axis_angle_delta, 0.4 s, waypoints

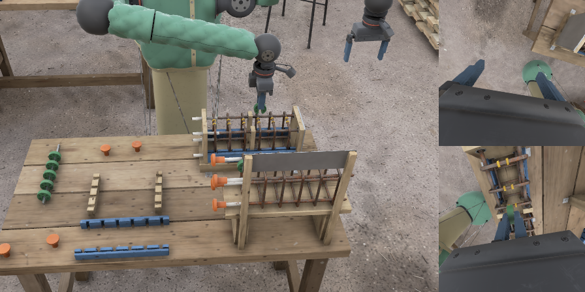R 662 235 238, -1 -1 -100, 100 -5 -1, 11. L 555 606 329, 0 0 -100, 0 -100 0, 110. Base. Camera 1837 -66 1154, -73 10 -68, 13 99 2

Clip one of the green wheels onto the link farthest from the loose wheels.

right position: 0.6 8.4 -0.5; rotation: 0.67 -0.68 0.31 0.4; gripper: 0.0
left position: 0.0 0.0 0.0
base: 0.0 0.0 0.0
